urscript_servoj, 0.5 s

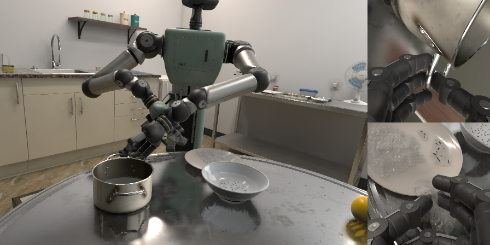R joints 21 47 -31 127 -58 -21 133, 472 -63 860, 36 68 -63, 93 -23 28, 1, tips 0 -5 142, 23 13 146, 0 14 148, -23 -21 103. L joints 73 6 -97 72 -19 -14 -70, 655 -222 829, 44 -68 -58, 66 -19 73, 0, tips 0 9 144, 23 -5 147, 0 -7 147, -23 -2 144. Torso joints 675. Camera 1389 -81 1148, -97 4 -26, 2 100 8
servoj([0.3673, 0.8284, -0.5474, 2.2140, -1.0084, -0.3635, 2.3213]) # right
rq_move(253) # right
set_thumb([0.000, -0.005, 0.142]) # right
set_index([0.023, 0.013, 0.146]) # right
set_middle([0.000, 0.014, 0.148]) # right
set_ring([-0.023, -0.021, 0.103]) # right
servoj([1.2674, 0.1107, -1.7006, 1.2545, -0.3309, -0.2488, -1.2285]) # left
rq_move(255) # left
set_thumb([0.000, 0.009, 0.144]) # left
set_index([0.023, -0.005, 0.147]) # left
set_middle([0.000, -0.007, 0.147]) # left
set_ring([-0.023, -0.002, 0.144]) # left
set_torso([0.675])

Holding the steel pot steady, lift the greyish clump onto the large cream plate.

servoj([0.4202, 0.6100, -0.7014, 2.0261, -0.9701, -0.4314, 2.1053]) # right
rq_move(255) # right
set_thumb([0.000, -0.003, 0.142]) # right
set_middle([0.000, 0.010, 0.147]) # right
servoj([1.2678, 0.1116, -1.7004, 1.2593, -0.3302, -0.2542, -1.2275]) # left
set_thumb([0.000, -0.002, 0.139]) # left
set_index([0.023, 0.001, 0.144]) # left
set_middle([0.000, 0.003, 0.142]) # left
set_ring([-0.023, 0.007, 0.139]) # left
